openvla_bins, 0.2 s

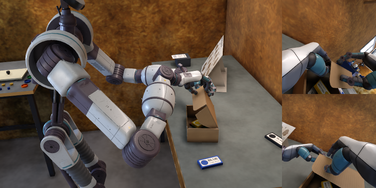R 312 -26 1541, 50 57 65, 85 -48 -23, 37, tips 21 30 153, 30 87 155, 6 87 154. L 350 -11 1585, -4 62 -79, -97 15 17, 2, tips 16 -50 152, 30 -69 153, 5 -76 155. Base. Camera 946, -7 -88 -47

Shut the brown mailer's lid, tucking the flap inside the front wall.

128 128 128 128 128 128 84 129 128 128 128 128 128 128 128 128 128 128 128 128 128 128 0 129 128 127 128 128 128 128 128 128 128 128 128
